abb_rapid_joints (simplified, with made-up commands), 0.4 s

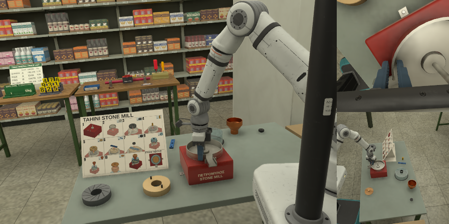R joints -47 42 110 0 28 -33, 404 368 119, 0 0 -100, 99 -17 0, 14. Torso joints 589. Base. Camera -552 388 648, 94 10 -32, 8 -99 -8
MoveAbsJ [-46.9,42.0,109.9,0.0,27.9,-33.5], v10, fine, tool0;
g_MoveTo 14.2;
Set_torso [588.9];
Set_base [0.0,0.0,0.0];

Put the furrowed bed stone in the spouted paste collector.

MoveAbsJ [-47.0,37.7,110.3,-0.4,31.7,-33.0], v100, fine, tool0;
g_MoveTo 15.6;
